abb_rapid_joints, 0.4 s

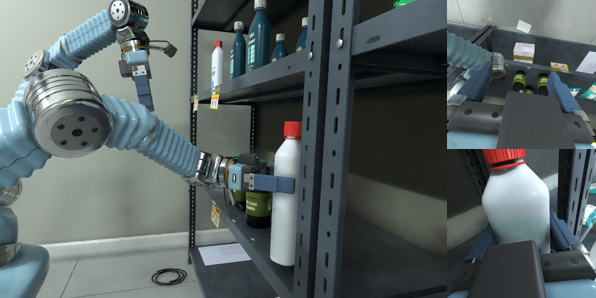R joints -11 52 18 81 -128 88 117, 734 -160 187, 73 -68 0, -68 -73 0, 83. L joints 0 16 46 74 -30 96 -143, 457 91 334, 19 -8 -98, 6 100 -7, 94. Torso joints 231. Camera 451 -643 307, 27 96 -11, 96 -27 2
T_ROB_R: MoveAbsJ [-11.2,52.4,17.9,80.9,-128.0,88.4,117.4], vmax, fine, tool0;
T_ROB_R: g_MoveTo 82.7;
T_ROB_L: MoveAbsJ [-0.1,16.3,45.7,74.4,-30.2,96.1,-142.9], vmax, fine, tool0;
T_ROB_L: g_MoveTo 94.0;
Set_torso [231.5];

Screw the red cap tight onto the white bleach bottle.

T_ROB_R: MoveAbsJ [-11.5,67.0,14.2,50.2,-125.4,86.1,106.7], vmax, fine, tool0;
T_ROB_R: g_MoveTo 73.2;
T_ROB_L: MoveAbsJ [0.0,16.2,45.7,74.5,-30.1,96.0,-142.9], vmax, fine, tool0;
